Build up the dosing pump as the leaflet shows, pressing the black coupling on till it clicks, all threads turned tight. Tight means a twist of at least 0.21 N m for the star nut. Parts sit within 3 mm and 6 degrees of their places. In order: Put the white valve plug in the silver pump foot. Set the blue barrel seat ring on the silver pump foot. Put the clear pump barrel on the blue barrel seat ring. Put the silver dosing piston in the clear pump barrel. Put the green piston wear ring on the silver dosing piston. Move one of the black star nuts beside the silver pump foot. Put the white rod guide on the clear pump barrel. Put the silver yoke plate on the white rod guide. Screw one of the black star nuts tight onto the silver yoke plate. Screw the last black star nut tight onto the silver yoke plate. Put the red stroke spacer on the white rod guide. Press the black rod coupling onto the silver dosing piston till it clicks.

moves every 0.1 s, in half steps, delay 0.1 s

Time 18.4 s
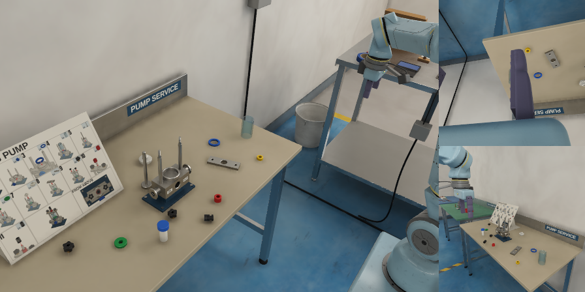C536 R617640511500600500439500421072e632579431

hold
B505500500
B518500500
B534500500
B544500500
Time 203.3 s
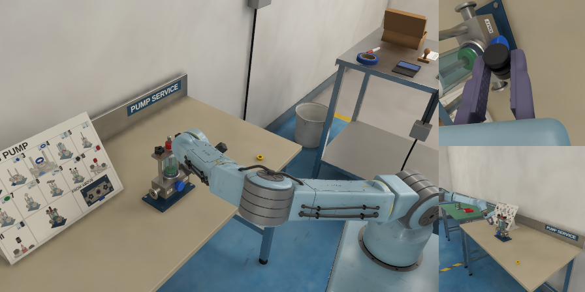C536 R490700486508585551566535433020e527639393

R477442529532468472500
R475440530532468472500
R475442528532470474500
R475440528532468474500
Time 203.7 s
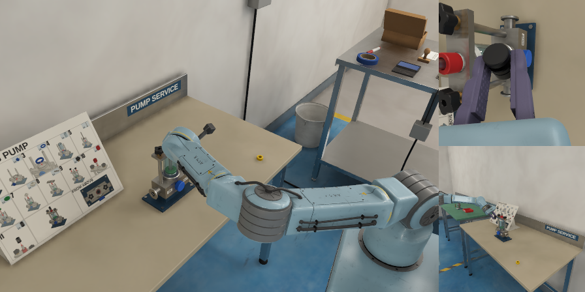C536 R484686493509566575587531463020e527646390

R473442528532468474500
R472448533532468474500
R469458534532470472500
R465472536531472474500
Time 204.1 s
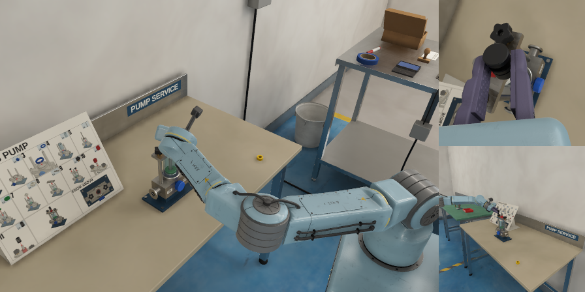C536 R478673500500544590598518491020e526652389

R466488533526474479500
R474498526520482485500
R485502515511490491500
R492504507505494496500
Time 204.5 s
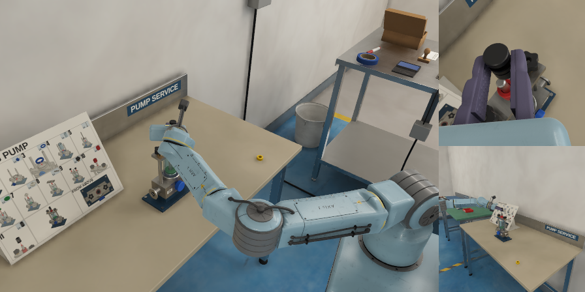C536 R471669506489527596599502510020e525659393

hold
hold
hold
R498504496
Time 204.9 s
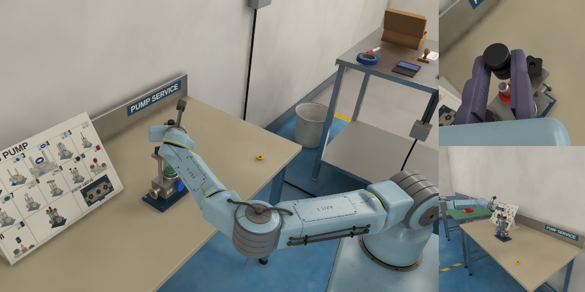C536 R470670507487525596599500513020e525660393

R494510492
R493514488501500502500
R493518488
R494518492
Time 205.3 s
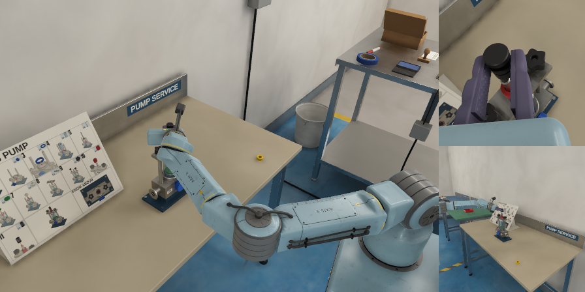C536 R469672505487525596599501513020e525662393

R497516497
R500512500
R500512500
R500510500
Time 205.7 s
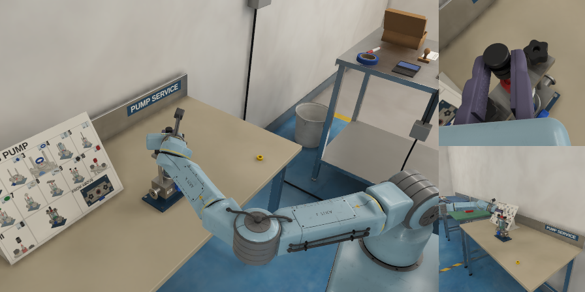C536 R468675504487525596599501513020e525665392

R500510500
hold
hold
R500512500
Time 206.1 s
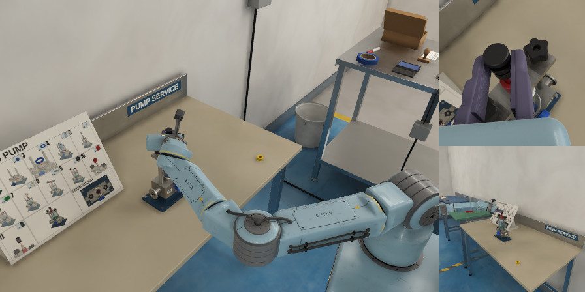C536 R468676504487524596599501513020e525666392

R500516500
R500522500
R501528502
R501528502
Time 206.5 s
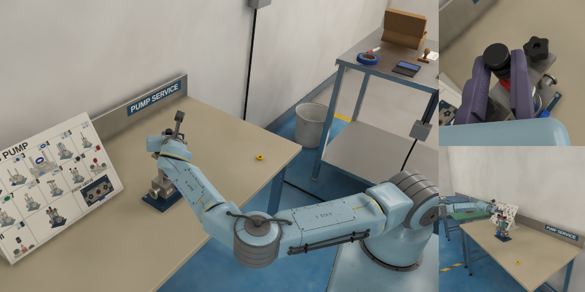C536 R468677504487523596599502513020e525668392

R501532502
hold
hold
hold
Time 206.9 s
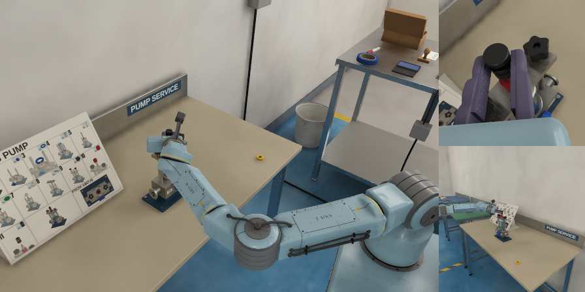C536 R468677504486522597599503514020e526669392

R501534502
R501536502
R501538502
R499540503
hold
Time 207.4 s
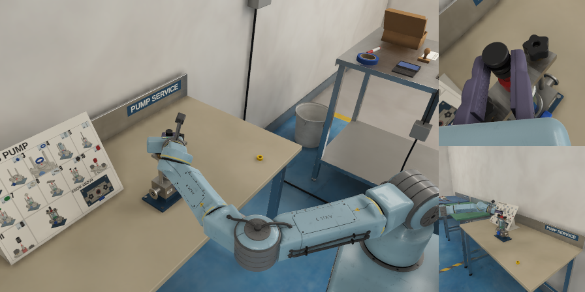C536 R469678504486522597599503514021e526670392

hold
hold
R501514502
R501504502
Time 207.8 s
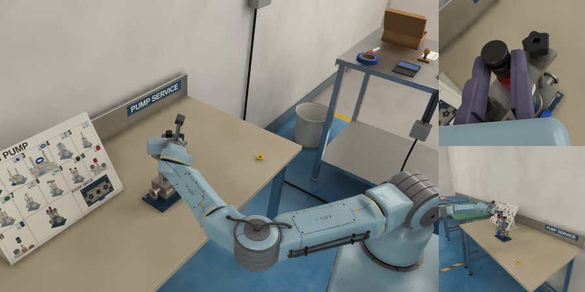C536 R468679504486522596599503513020e526671392

R501502502
R501502502497500499510
hold
R503500501
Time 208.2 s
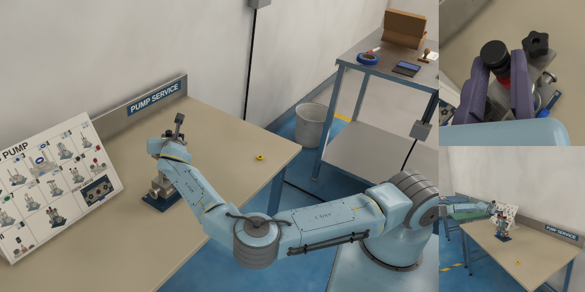C536 R468679504487525596599501513026e525669392

hold
R502500499
R502496495
R503488490
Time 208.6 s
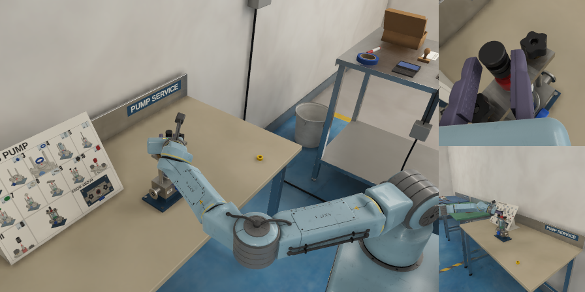C536 R469679504487525596599501513031e525668392

R504472479
R507458469
R511444459
R514436455
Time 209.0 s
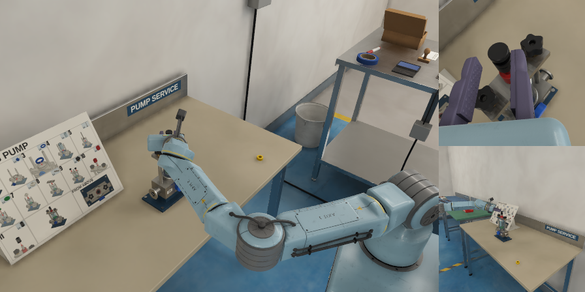C536 R470672499487525596599501513031e527664388

R514436455
R513438458500500500540e519452462
R511456469499500498540
R507470480500502500539
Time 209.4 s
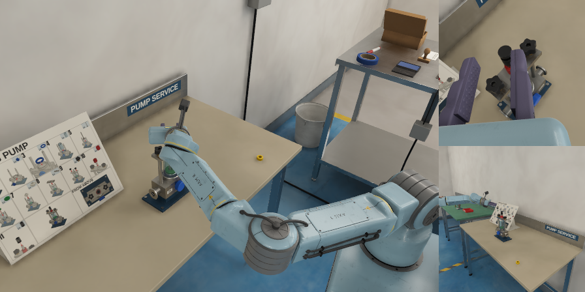C536 R473658490486525596599501514037e530655379

R503486490500502500500
hold
hold
hold
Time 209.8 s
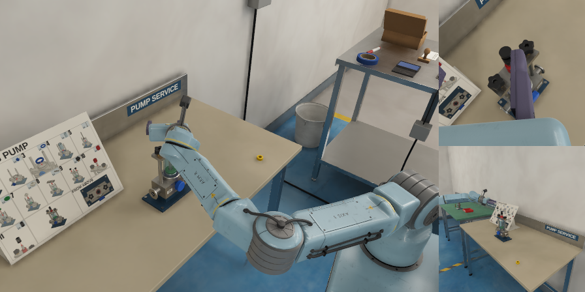C536 R474656488487525596599501513071e531652377

hold
hold
hold
R500500500
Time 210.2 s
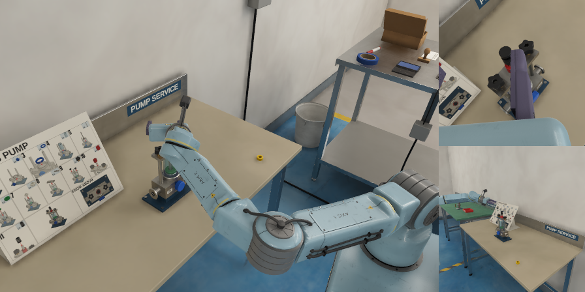C536 R474656488487525596599501513071e531652377

hold
hold
hold
hold
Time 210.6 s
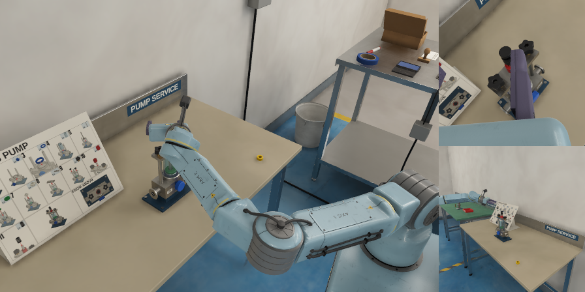C536 R474656488487525596599501513071e531652377

done
